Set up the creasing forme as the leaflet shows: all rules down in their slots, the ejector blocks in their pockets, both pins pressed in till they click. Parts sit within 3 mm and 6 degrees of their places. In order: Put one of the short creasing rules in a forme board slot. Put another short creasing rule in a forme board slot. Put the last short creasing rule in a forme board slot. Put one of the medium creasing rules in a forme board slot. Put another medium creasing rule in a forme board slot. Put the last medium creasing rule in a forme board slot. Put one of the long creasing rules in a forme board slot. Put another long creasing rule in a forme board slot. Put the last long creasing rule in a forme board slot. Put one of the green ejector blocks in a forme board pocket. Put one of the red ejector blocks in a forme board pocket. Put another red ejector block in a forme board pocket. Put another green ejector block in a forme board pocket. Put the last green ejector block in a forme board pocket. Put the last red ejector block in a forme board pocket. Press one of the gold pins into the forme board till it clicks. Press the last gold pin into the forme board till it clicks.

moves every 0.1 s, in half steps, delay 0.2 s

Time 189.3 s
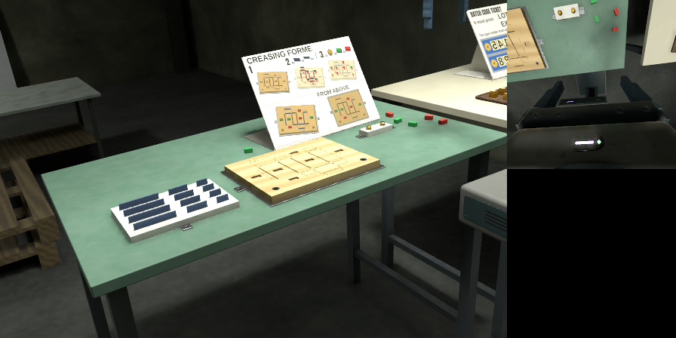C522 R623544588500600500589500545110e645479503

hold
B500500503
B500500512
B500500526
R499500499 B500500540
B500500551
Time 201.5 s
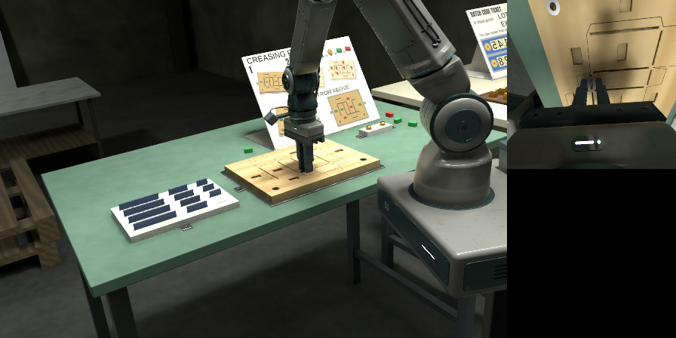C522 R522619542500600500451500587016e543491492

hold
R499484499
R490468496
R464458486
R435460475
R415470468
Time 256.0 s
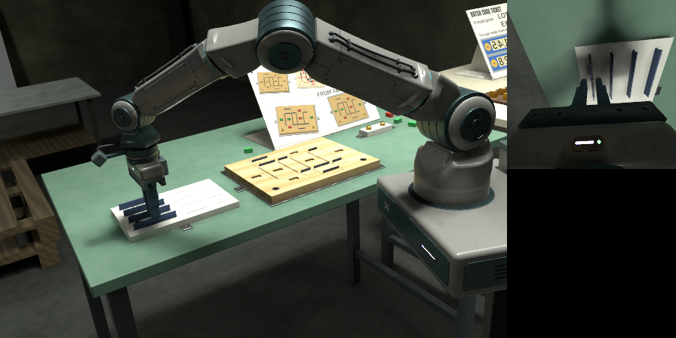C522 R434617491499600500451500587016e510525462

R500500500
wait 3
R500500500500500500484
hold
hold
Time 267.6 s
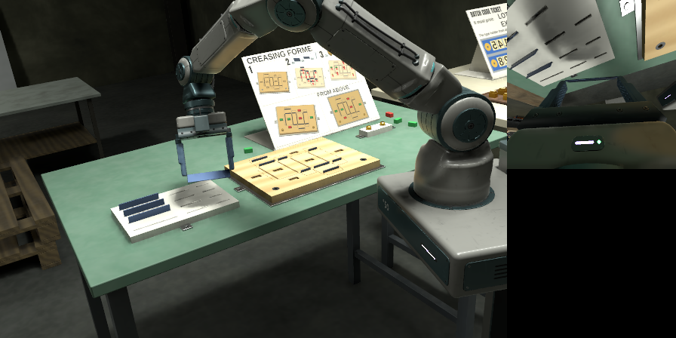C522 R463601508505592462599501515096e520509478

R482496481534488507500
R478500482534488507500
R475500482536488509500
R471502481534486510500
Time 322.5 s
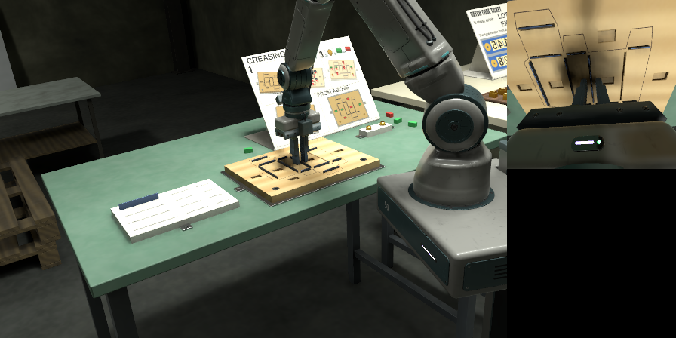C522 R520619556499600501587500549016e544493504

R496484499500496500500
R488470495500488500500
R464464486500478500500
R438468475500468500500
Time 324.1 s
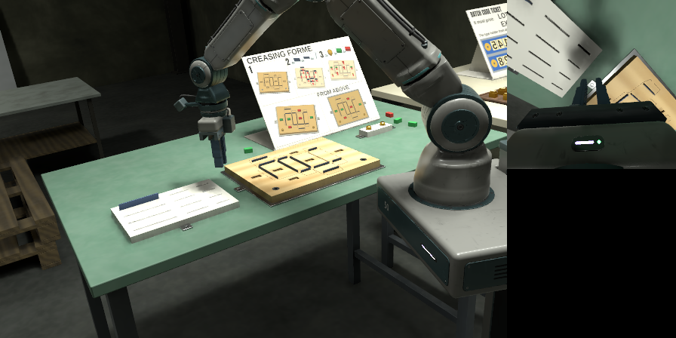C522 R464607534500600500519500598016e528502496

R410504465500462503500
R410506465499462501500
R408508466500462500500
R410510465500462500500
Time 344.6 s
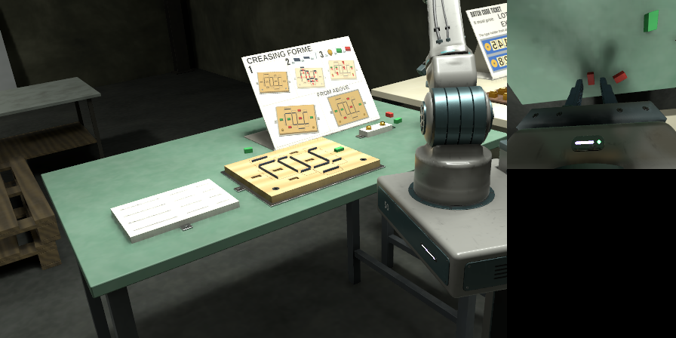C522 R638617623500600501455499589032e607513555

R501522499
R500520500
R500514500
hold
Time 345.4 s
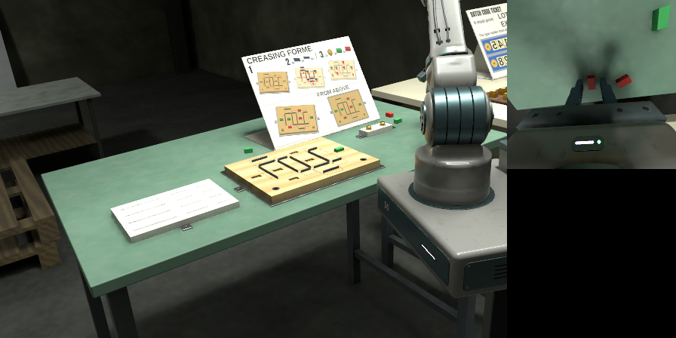C522 R638622623500600501455499589014e607515556

hold
R500500500
R500500500500500500496
R500500500500500500504
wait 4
R500482500
R497466497
R481458485
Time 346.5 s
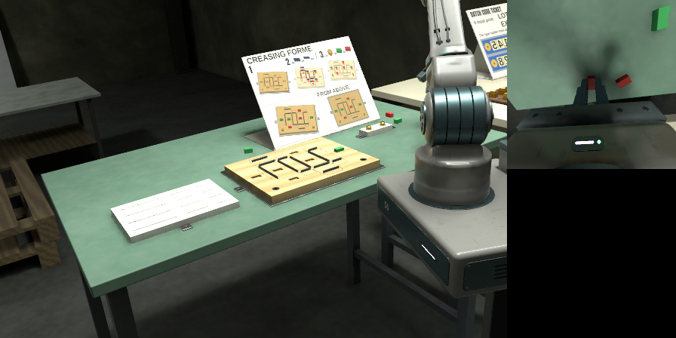C522 R638621623499600501455499589013e607515556

R458462469
R435466453
R419474441499498499500
R411480434
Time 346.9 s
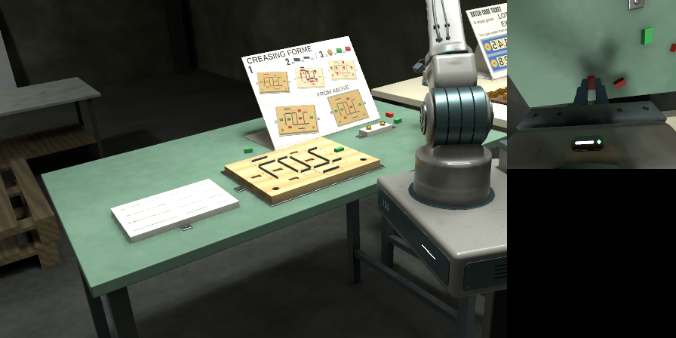C522 R630613617500600501455499589013e602506549

R408486431
R410488430
R408490431
R410490432499498501500
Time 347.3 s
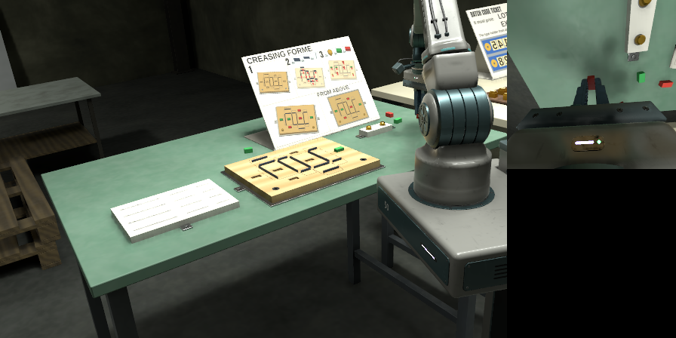C522 R611610603500600501454499589013e592495537

R410492432
R410494432
R408496431
R408496431
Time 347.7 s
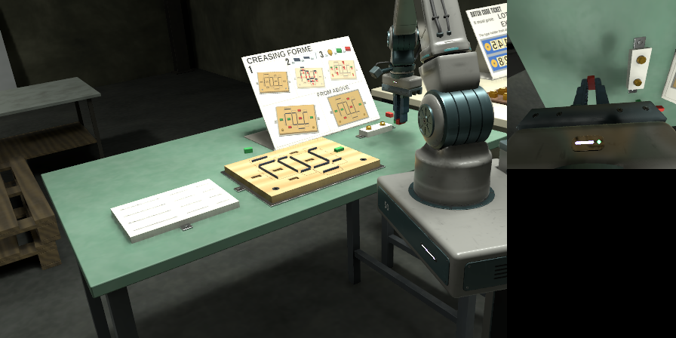C522 R591608588500600501453499589013e585488526

R408498431500498500500
R410498432
R410498432
R410500430
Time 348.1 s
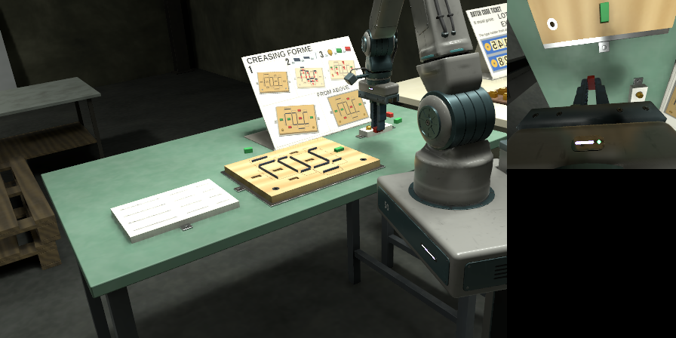C522 R571608574500600501453499588013e579484515

R408502431
R410502432
R410502432499498501500
R410504432
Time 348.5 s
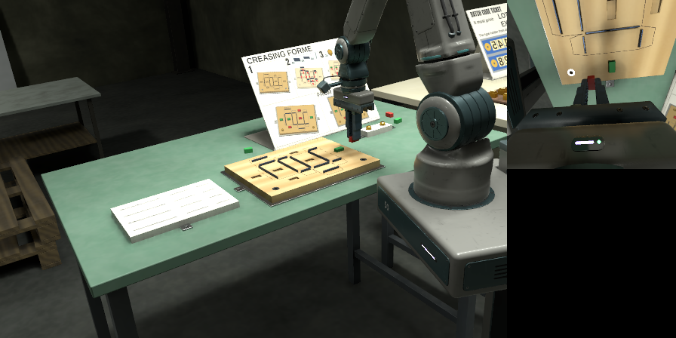C522 R552608559500600501453499588013e575482507

R408504431
R408506431
R410508432
R413512435500498500500
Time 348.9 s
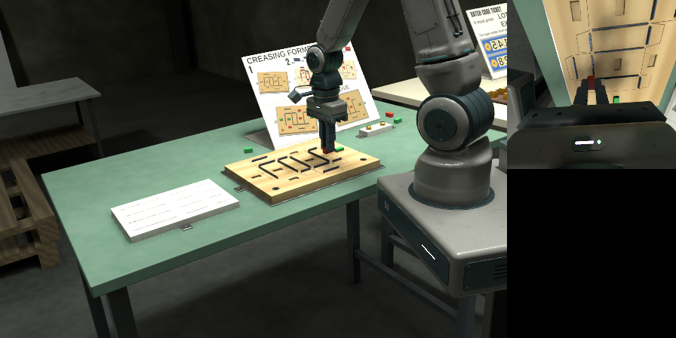C522 R532609545499600501452499588013e569482503

R420516439
R439520454
R461520472
R483514486499500501500
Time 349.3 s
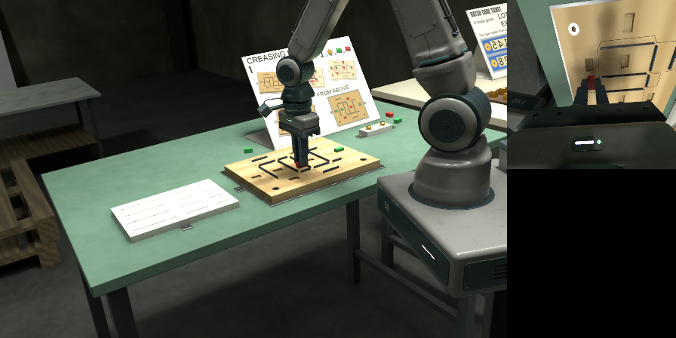C522 R516612532500600501451499587013e560484502

R496506496
R500502500
hold
hold
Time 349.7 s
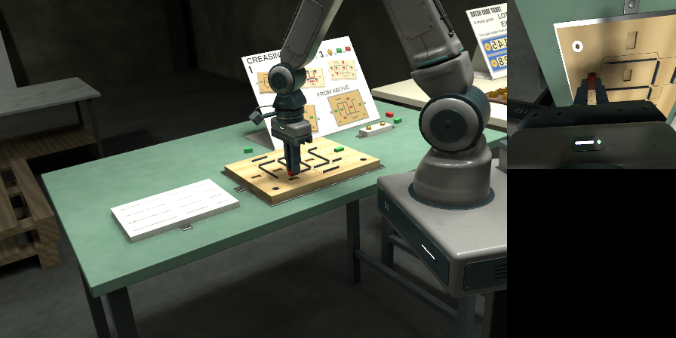C522 R513614531499600500451499587013e558485502

hold
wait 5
R500508500
R499516501
R499518501
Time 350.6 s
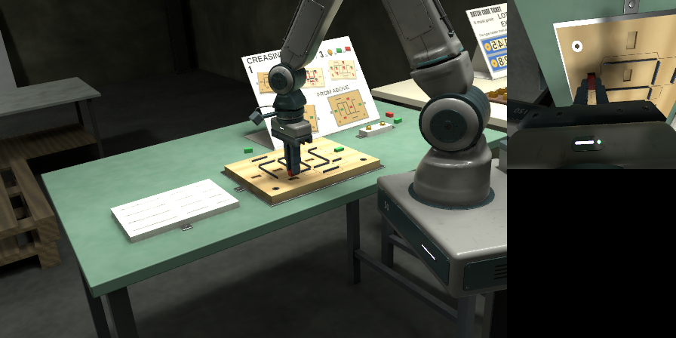C522 R513615531499600500451499587013e557486502

R499516501
R500510500
R500506500
hold
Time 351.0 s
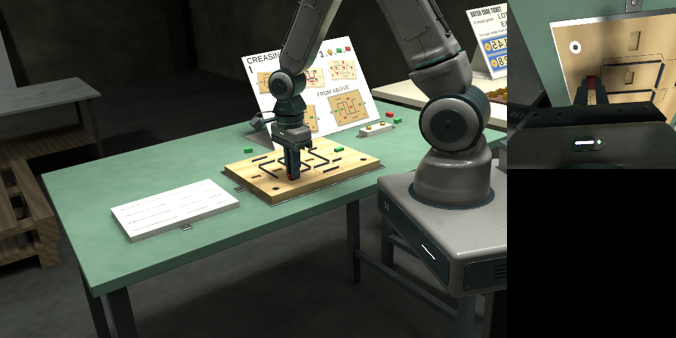C522 R513618531499600500451499587013e555487504

R500502500
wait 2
R500500500500500500514
R500500500500500500511
hold
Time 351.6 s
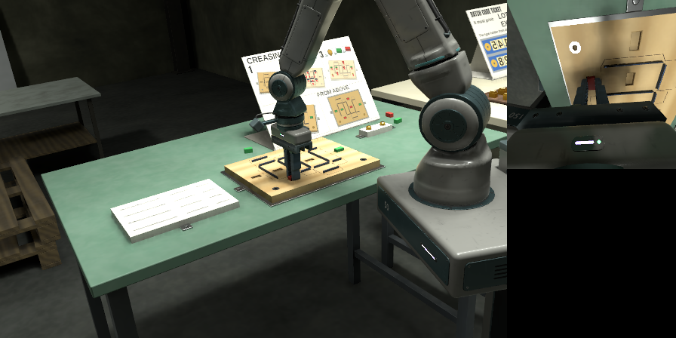C522 R513619531499600500451499587013e555487504

hold
hold
hold
R501486501500500500508
R506474505500502500500
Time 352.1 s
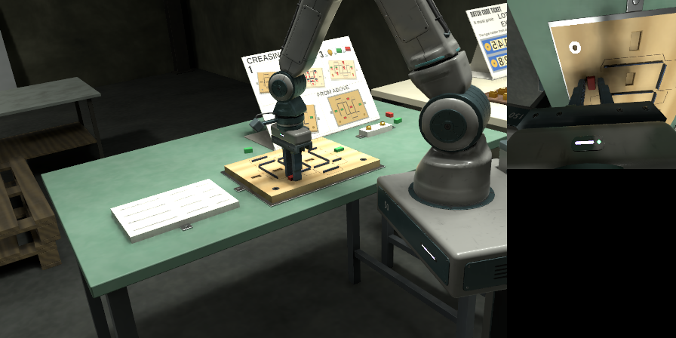C522 R513619531499600500451499587024e555487504

R523472519500510500500
R541476535500516500500
R558482555500518500500
R572486567500520500500
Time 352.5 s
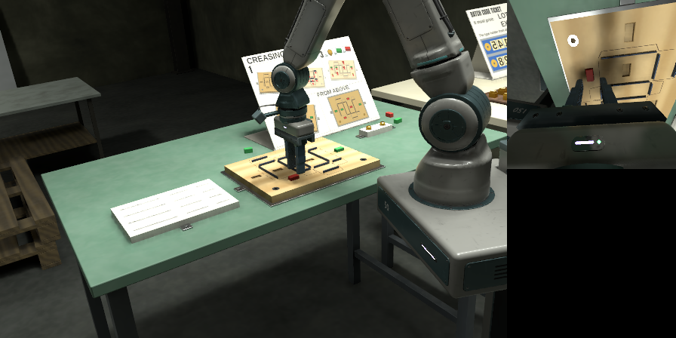C522 R518613535499600500457499590032e560485503

R578488572500520500500
R579490571500518500500
R579494571499518499500
R580496572499520499500
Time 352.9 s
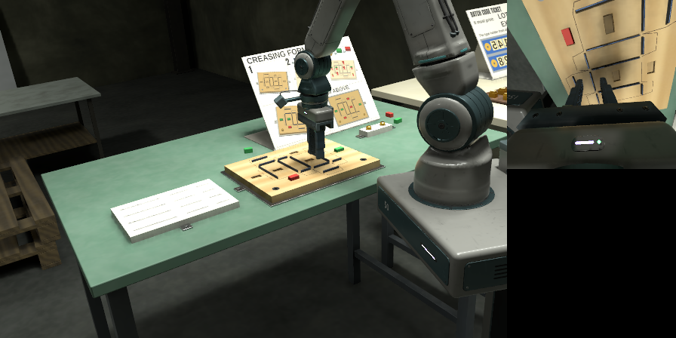C522 R534611549499600500470499595032e568483506

R579496574501520499500
R580496572501520499500
R579496571500520500500
R579498574500520500500
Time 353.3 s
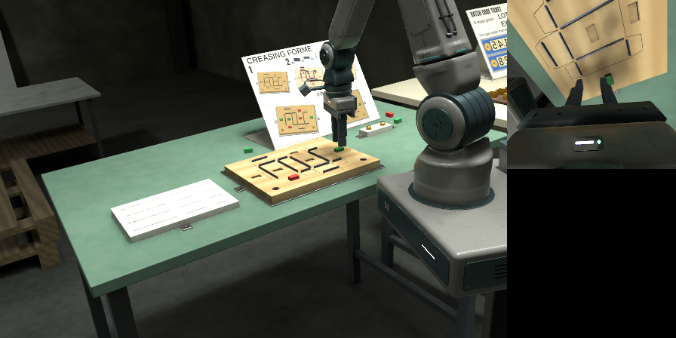C522 R551610565499600500484500599032e572484512

R579500574501518499500
R578500572501518499500
R579500571500520500500
R580500572500520500500
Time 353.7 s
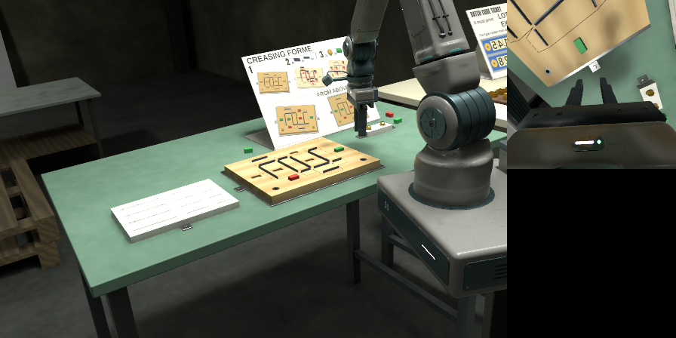C522 R568609580499600500498500600032e575487520

R579502574500520500500
R578502572500518500500
R579502571500518500500
R580504572501520499500
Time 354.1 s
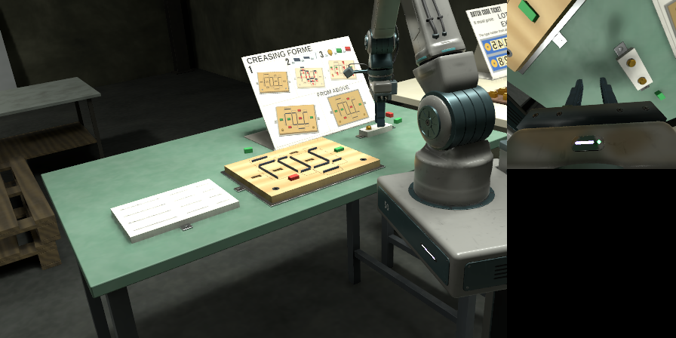C522 R585610596499600500513501599032e579492531

R580506572503520500500
R578506572501520501500
R579506571500520500500
R578508572500520500500
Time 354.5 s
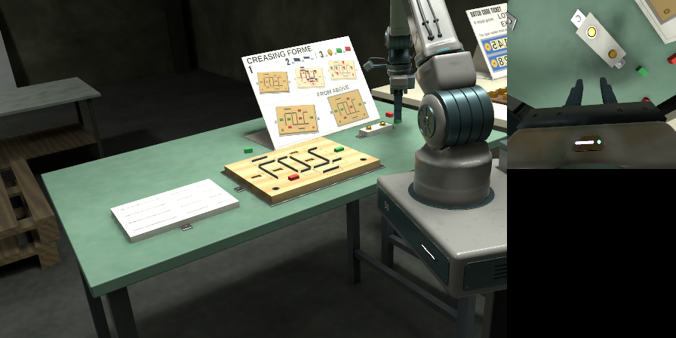C522 R602610611499600500527500596032e585500543

R579508574501518499500
R579510571501518499500
R574514567500520500500
R569518561501520501500
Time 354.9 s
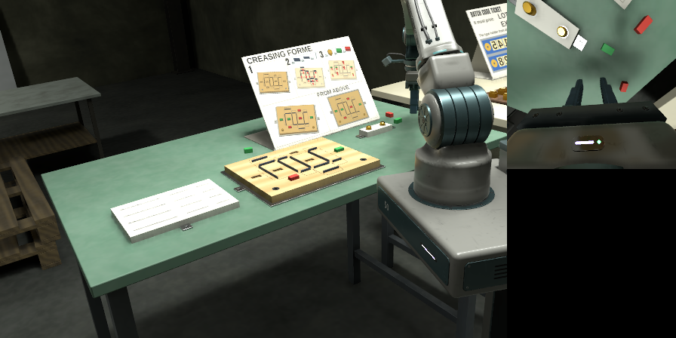C522 R619612626499600500540500592032e592511554

R553520546503520500500
R532520527501518499500
R513514512501510499500
R504508504500504500500
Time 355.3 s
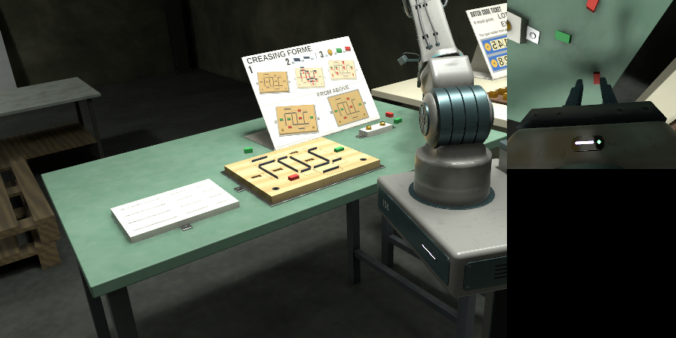C522 R631616636499600500553500585032e599522562

hold
hold
hold
hold
R500500500
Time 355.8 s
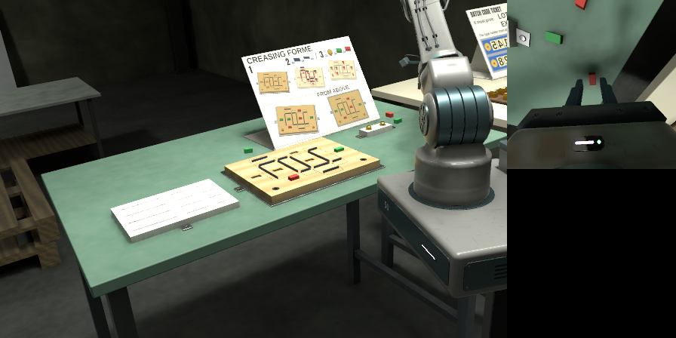C522 R631617637499600500555500584032e599524563

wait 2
R501508501
R504516501
R504522501e496512507
R501520501
R497514500
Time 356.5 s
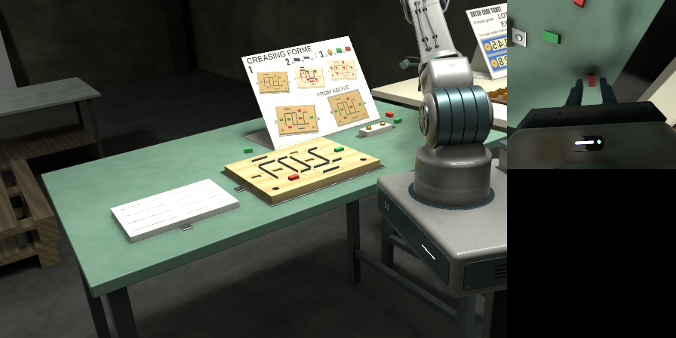C522 R632620637499600500555500584032e599525564

R500508500
hold
hold
R500498500500500500477
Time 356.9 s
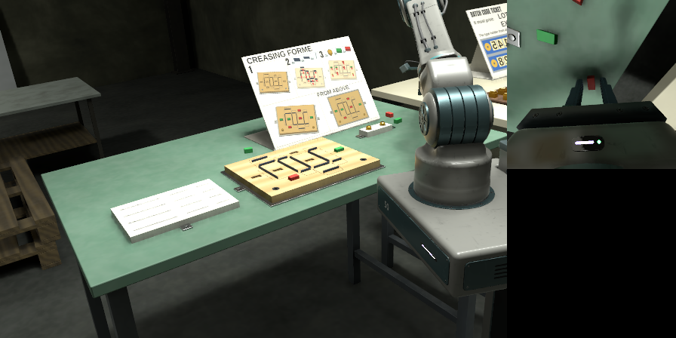C522 R632622637499600500555500584032e599526565

hold
hold
hold
hold
R499500499500500500496
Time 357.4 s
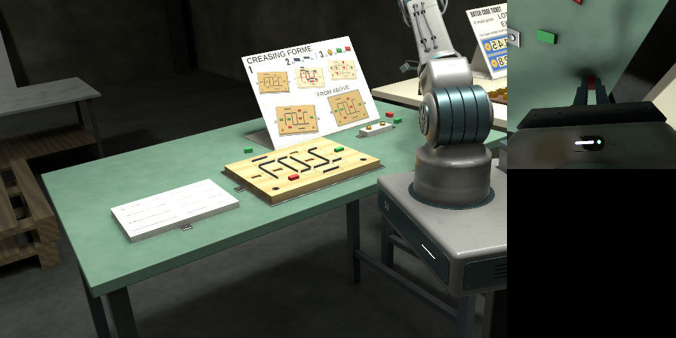C522 R632622637499600500555500584013e599526565

R499500499500500500504
R500500500
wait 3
R500482500
R497464497500498500500
R480456484500490500500
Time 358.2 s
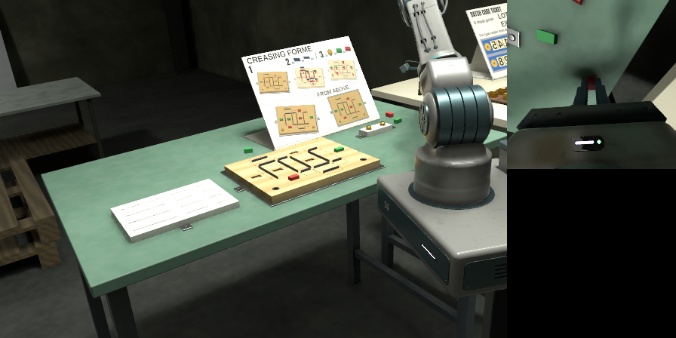C522 R632622637499600500555501584013e599526564

R456460468500482500500
R433466451500476500500
R417474439500476500500
R411480434500476500500
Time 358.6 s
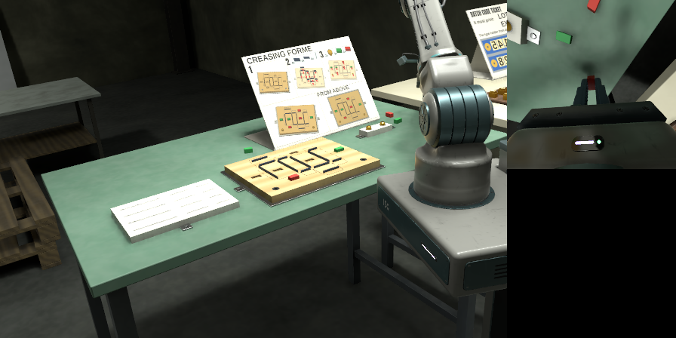C522 R626613633499600501547500588013e594515558

R410484432500476500500
R408488431500474500500
R408490431499474499500
R408492431499476499500
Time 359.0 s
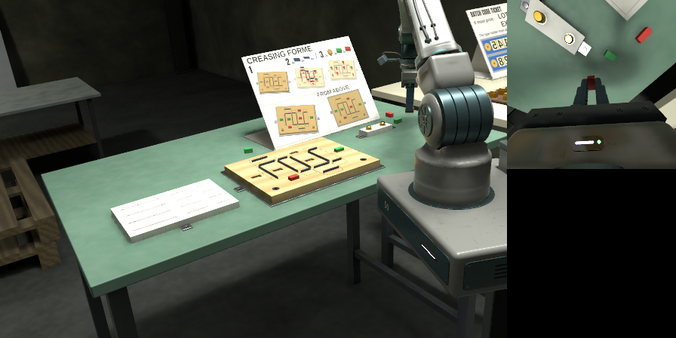C522 R607610619499600501530499595013e585502546

R408494431499476501500
R408496431499476501500
R410496432500476500500
R409498434500476500500
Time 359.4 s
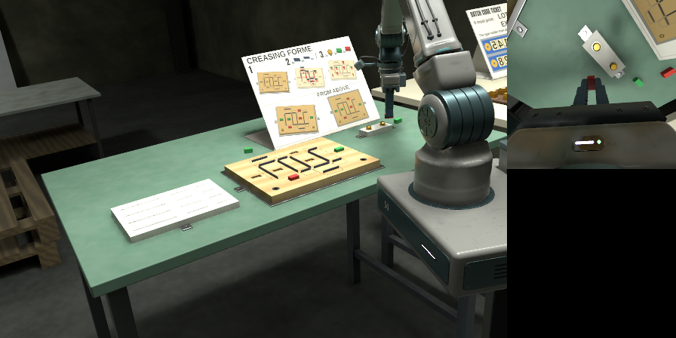C522 R587608604499600501512500599013e579494534

R408498431500476500500
R408500431499476499500
R408500431497476500500
R407504432499476501500
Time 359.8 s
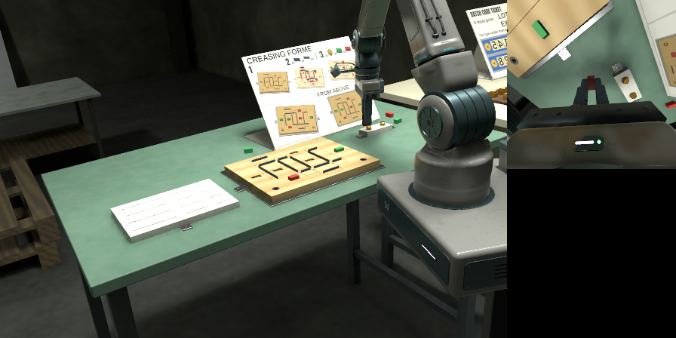C522 R567608590499600501494499600013e573489524

R410504432500474500500
R408506431500474500500
R410508432500476500500
R413514435499476501500
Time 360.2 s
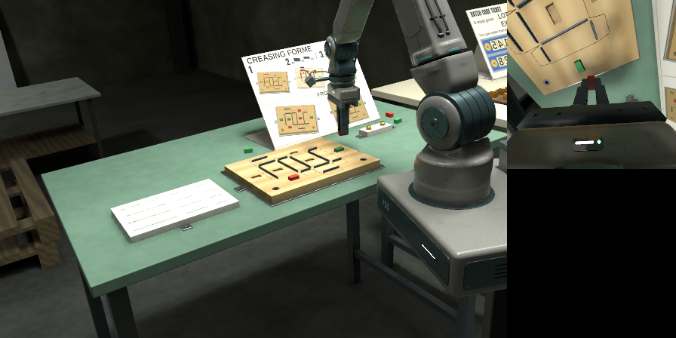C522 R548609575500600500475500597013e568487517

R420516439499476501500
R439520454500476500500
R459520470500478500500
R481514488499486501500
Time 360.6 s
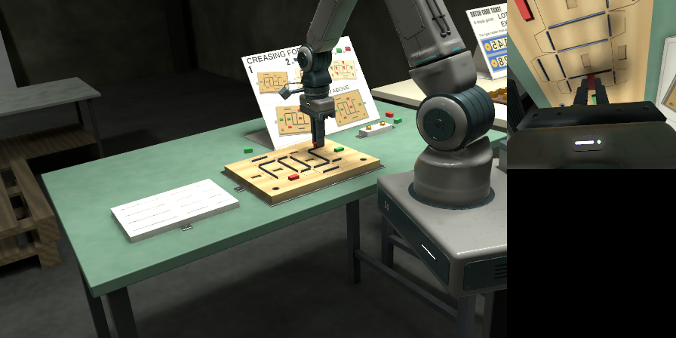C522 R530612562499600500459500591013e562488514

R494506497
hold
R501502499
hold
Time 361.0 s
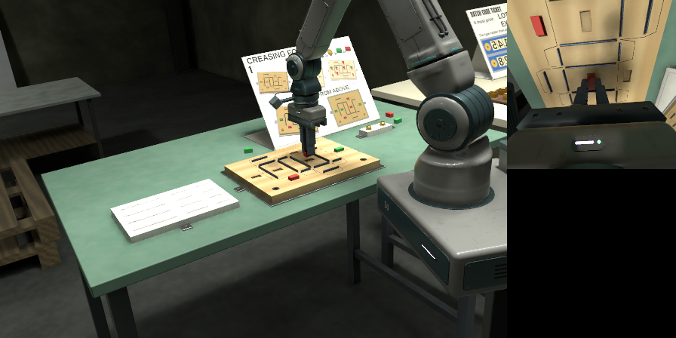C522 R526614559499600500451500587013e560488515

hold
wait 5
R500508503503500500500
R500516503
R500518500
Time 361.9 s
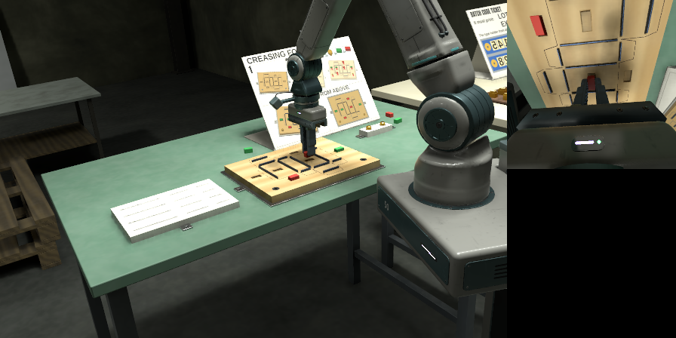C522 R526615559499600500451500587013e560489515

R500514500
R500510500
R500508500
hold
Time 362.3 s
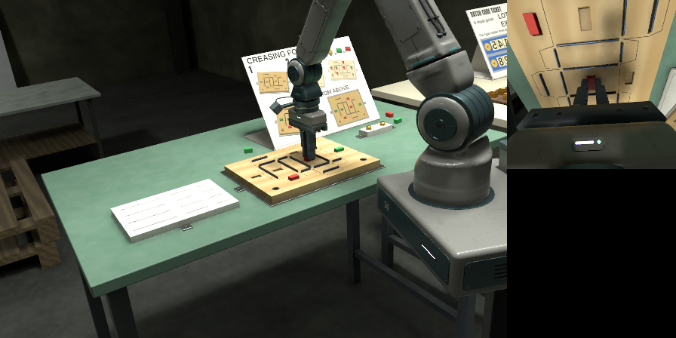C522 R526618560499600501451499587013e558490517

hold
hold
R500500500500500500514
R500500500500500500511
hold
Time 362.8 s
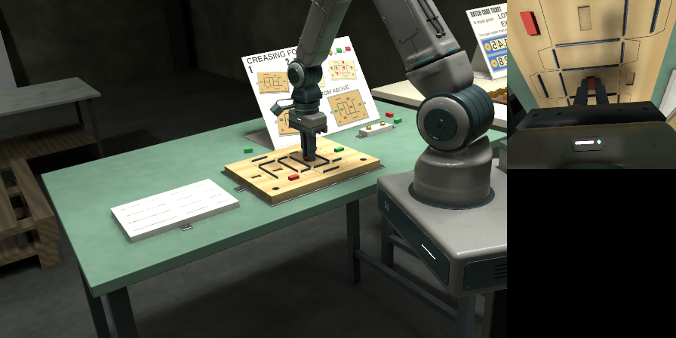C522 R526619560499600501451499587013e558490517

hold
hold
hold
R501486501500500500508
R506472505
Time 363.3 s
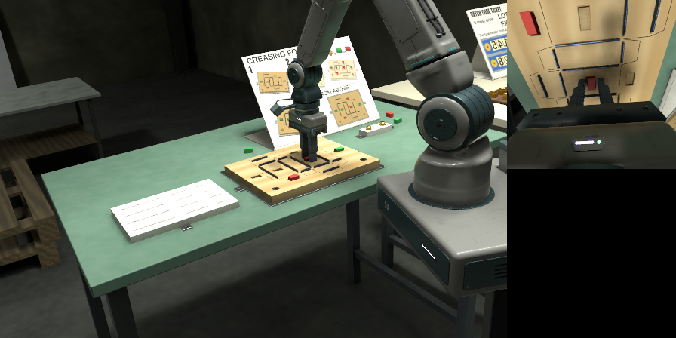C522 R526619560499600501451499587024e558490517

R522468520500498500500
R540474540
R557480559500496500500
R570484568
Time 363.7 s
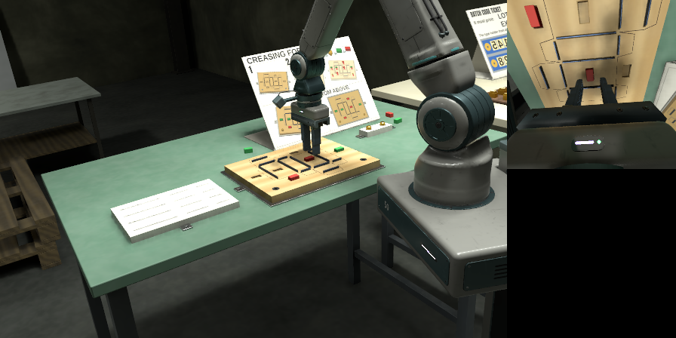C522 R530613564499600501450499587032e563488516

R575488572500496500500
R576492574
R576494574500498500500
R576496574500498500500
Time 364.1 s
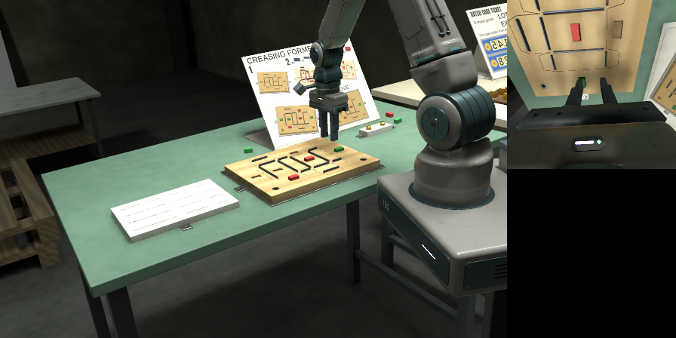C522 R546610579499600501448499585032e569489522

R576496574500496500500
R576498574
R576500574501498499500
R575502572501498499500
